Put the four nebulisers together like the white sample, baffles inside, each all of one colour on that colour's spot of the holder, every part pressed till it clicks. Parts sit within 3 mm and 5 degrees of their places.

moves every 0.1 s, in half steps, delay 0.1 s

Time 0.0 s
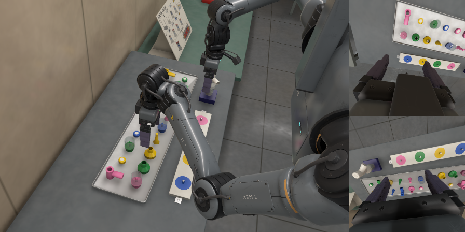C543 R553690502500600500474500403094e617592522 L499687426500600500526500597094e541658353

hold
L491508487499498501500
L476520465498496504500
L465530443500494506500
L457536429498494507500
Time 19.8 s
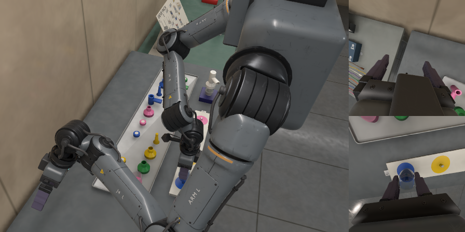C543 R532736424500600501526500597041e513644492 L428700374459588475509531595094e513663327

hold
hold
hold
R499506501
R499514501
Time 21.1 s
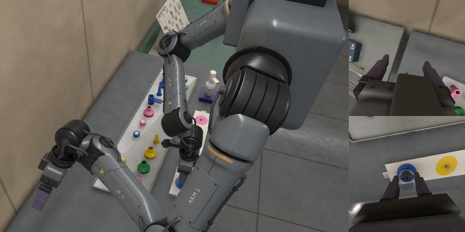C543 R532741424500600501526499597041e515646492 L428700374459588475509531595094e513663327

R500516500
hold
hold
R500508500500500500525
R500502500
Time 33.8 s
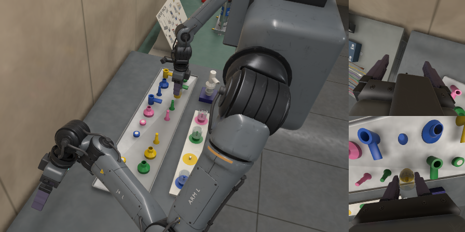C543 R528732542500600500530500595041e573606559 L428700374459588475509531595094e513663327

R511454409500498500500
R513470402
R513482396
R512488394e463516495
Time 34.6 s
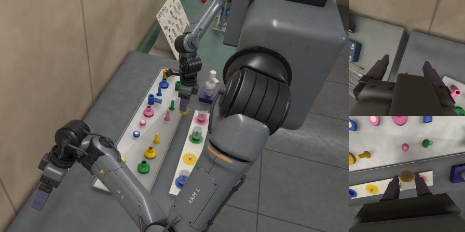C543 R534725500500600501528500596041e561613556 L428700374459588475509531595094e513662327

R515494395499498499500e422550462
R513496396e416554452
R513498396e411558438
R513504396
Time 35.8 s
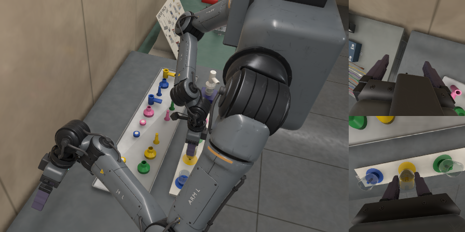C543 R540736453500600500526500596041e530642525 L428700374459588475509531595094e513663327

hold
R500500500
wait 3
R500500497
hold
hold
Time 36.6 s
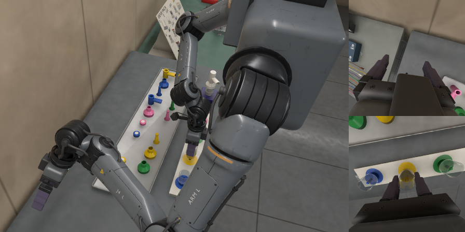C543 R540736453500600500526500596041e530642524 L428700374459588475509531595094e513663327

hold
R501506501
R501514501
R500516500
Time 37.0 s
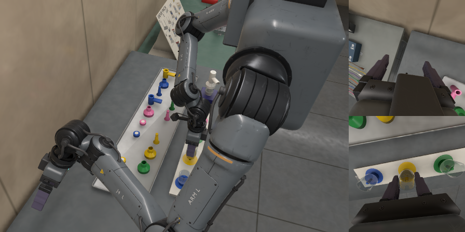C543 R540737453500600500526500596041e531643525 L428700374459588475509531595094e513663327

R500516500
R500516500
R500516500
R500514500
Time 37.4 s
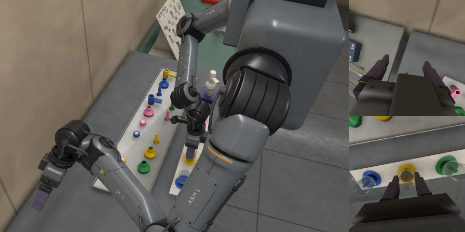C543 R540741453500600500526500596041e532644524 L428700374459588475509531595094e513663327

R500514500
R500514500
R500516500
R500516500
hold
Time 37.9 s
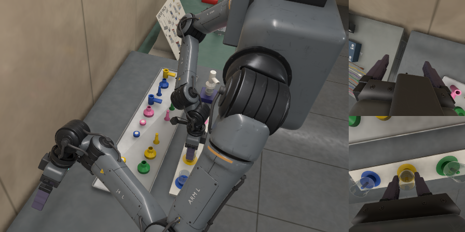C543 R540741453500600500526500597041e532644524 L428700374459588475509531595094e513663327

hold
R500508500500500500525
R500502500
hold
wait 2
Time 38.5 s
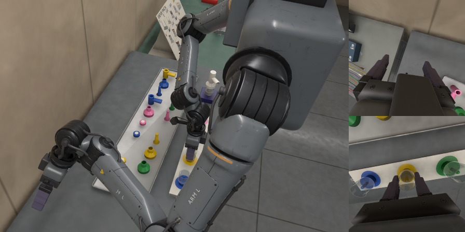C543 R540742453500600500526500597052e532644524 L428700374459588475509531595094e513663327

hold
R500498500
hold
hold
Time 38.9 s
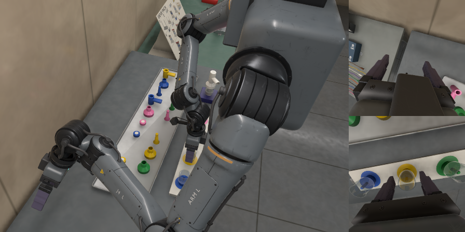C543 R540742453500600500526500597066e532644524 L428700374459588475509531595094e513663327

hold
R496472501e487488501
R490442507
R468432521
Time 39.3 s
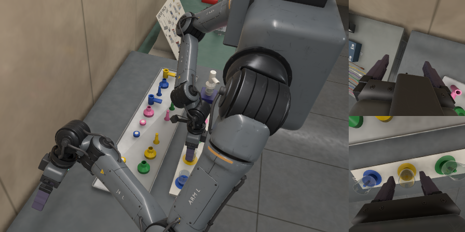C543 R539735454500600500526500597066e530641525 L428700374459588475509531595094e513663327

R446440539500502500500
R426470549
R415502556501504499500
R414522557
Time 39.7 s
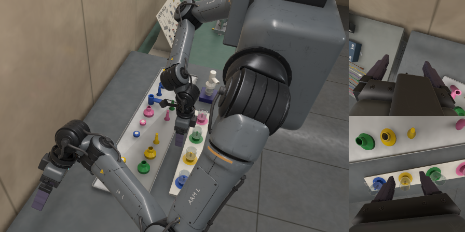C543 R521729465501600500528500596066e529632533 L428700374459588475509531595094e513663327

R417530554500502500500
R428530546
R443526538500502503500
R461520525
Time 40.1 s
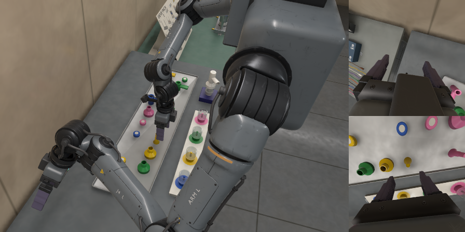C543 R508735474500600500529500596066e530629536 L428700374459588475509531595094e513663327

R478516515
R491508505
R499502501
hold
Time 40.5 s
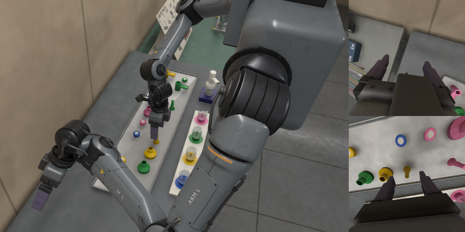C543 R505737476500600500529500596066e530629536 L428700374459588475509531595094e513663327

hold
R500518500500500500460e495502494
R500532500500500500460
R500528500500500500460
R500514500
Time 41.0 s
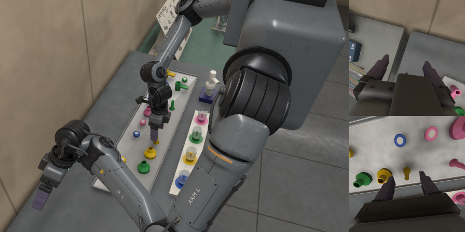C543 R505741476500600500529500596066e530631534 L428700374459588475509531595094e513663327

R500506500
R500502500500500500460
R501500499500500500460
R501500499500500500471
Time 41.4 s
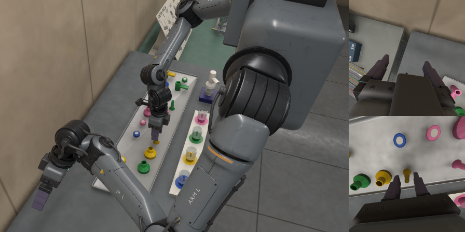C543 R505742476500600500530500596025e530631534 L428700374459588475509531595094e513663327

R500500500
hold
hold
hold
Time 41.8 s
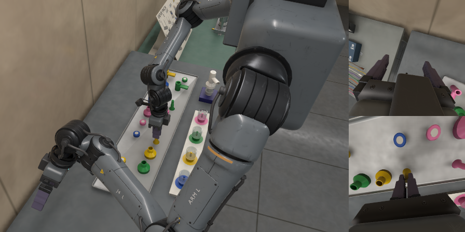C543 R505742476500600500530500596010e530631534 L428700374459588475509531595094e513663327

R516480491
R535462479
R553454466
R564452458500498500500
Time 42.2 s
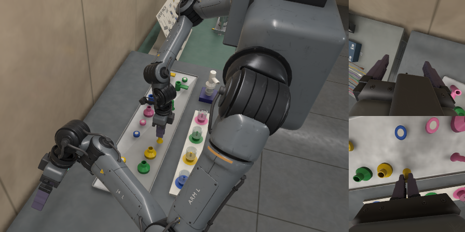C543 R514734470499600500529500596010e531630535 L428700374459588475509531595094e513663327

R570452452500496500500
R573456452
R574460451501498499500
R573464450e461512457
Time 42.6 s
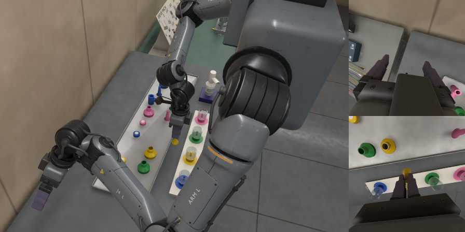C543 R528725461499600500528500596010e529633532 L428700374459588475509531595094e513663327

R566476456500498500500e450502451
R551488467500496500500e454500453
R532504479e470502465
R516512488e484500479
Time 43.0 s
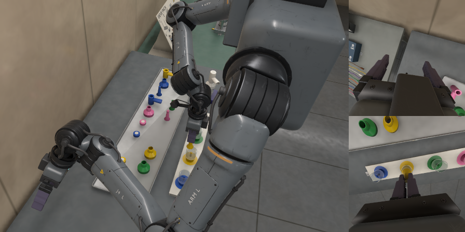C543 R539723453499600500526500597010e520633522 L428700374459588475509531595094e513663327

R506510497
hold
hold
hold
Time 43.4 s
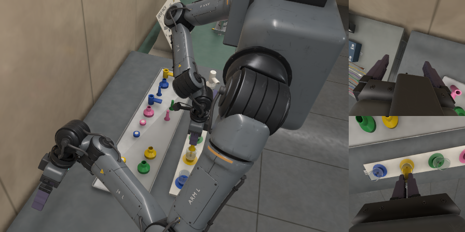C543 R540724453499600500526500597010e519633522 L428700374459588475509531595094e513663327

R499514499
R500526500
R500526500
R500522500
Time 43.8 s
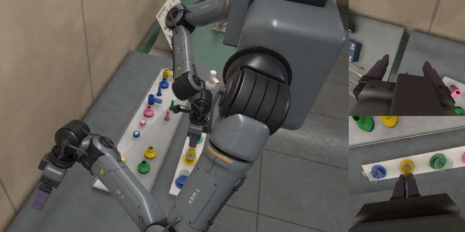C543 R540728453499600500526500597010e521635522 L428700374459588475509531595094e513663327

R500520500
R500518500
R500518500
R500518500
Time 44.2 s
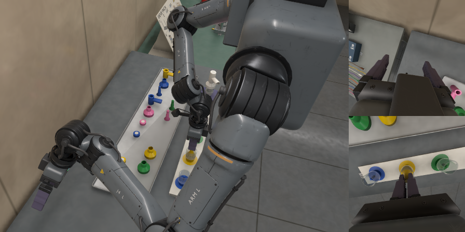C543 R540733453499600500526500597010e523637522 L428700374459588475509531595094e513663327

R500516500
R500514500
R500512500
R500514500
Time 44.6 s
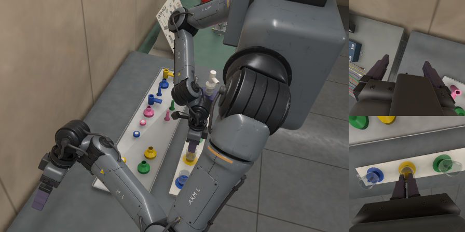C543 R540734453499600500526500597010e523638522 L428700374459588475509531595094e513663327

hold
hold
R500506500500500500525
R500502500
hold
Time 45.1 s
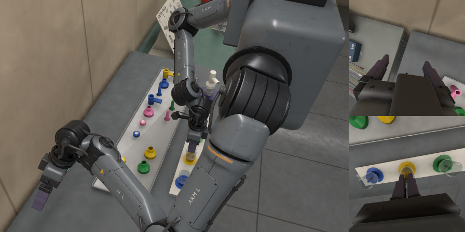C543 R540735453499600500525500597010e524638522 L428700374459588475509531595094e513663327

hold
hold
hold
hold
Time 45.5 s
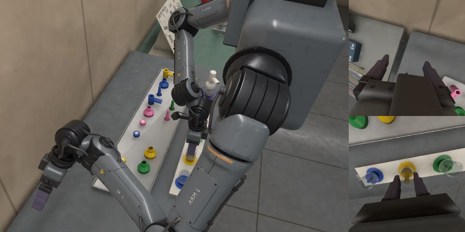C543 R540735453499600500525500597035e524638522 L428700374459588475509531595094e513663327

hold
R498472504
R494444514500502500500
R483438540
R474450567
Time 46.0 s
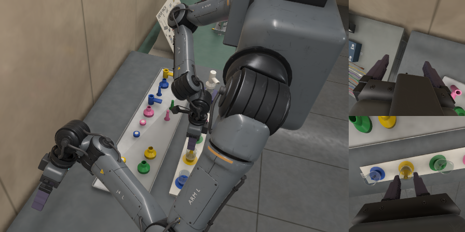C543 R538726457499600500526501596035e523632527 L428700374459588475509531595094e513663327

R466478585501502499500e538438577
R463504593e556444579
R462518594e566452572
R463522596500502500500
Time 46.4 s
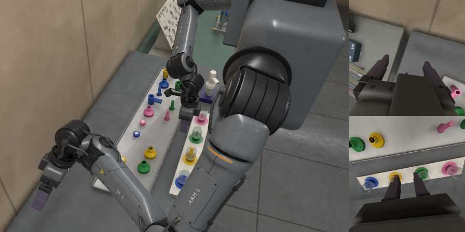C543 R530724477500600500527500596035e534620544 L428700374459588475509531595094e513663327

R462524594
R462524594
R462524594500502500500
R462524592
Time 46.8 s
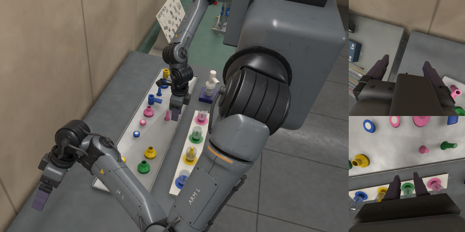C543 R522730498500600500529500596035e546613552 L428700374459588475509531595094e513663327

R467526579
R476526560
R487524536500502500500
R493520520e496502498
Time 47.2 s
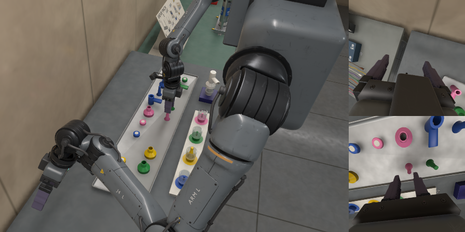C543 R517735511500600500529500596035e550613553 L428700374459588475509531595094e513663327

R497510508e492500497
hold
hold
hold
R501518499500500500464
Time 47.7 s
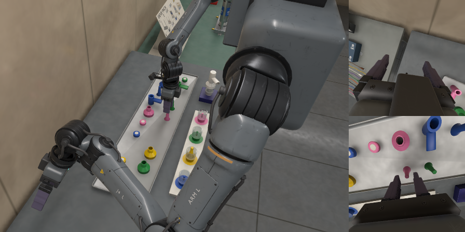C543 R516737512500600500530500596035e549612553 L428700374459588475509531595094e513663327

R500534500
R500528500
R500514500
hold
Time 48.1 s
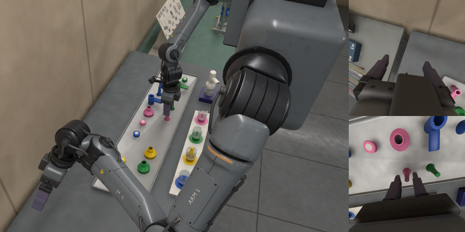C543 R516742512500600500530500596012e547616552 L428700374459588475509531595094e513663327

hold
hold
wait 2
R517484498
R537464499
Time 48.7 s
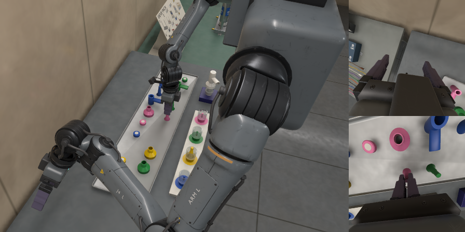C543 R517742512500600500530500596010e549615552 L428700374459588475509531595094e513663327

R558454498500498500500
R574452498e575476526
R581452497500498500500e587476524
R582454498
